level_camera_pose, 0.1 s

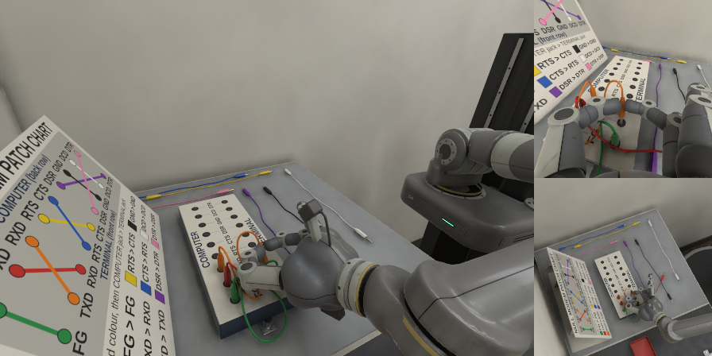R -4 317 351, -62 34 71, 75 -2 66, 4, tips 0 -15 158, 30 111 168, 0 12 160, -30 101 173. Base. Camera 1213, 1 46 89, 100 -1 0
R499579338438534571575498566004t500500500i500500500m500500500r500500500 B500500500

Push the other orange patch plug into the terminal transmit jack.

R499580338439534571575498566000t500505497i500499501m500492496r500495502
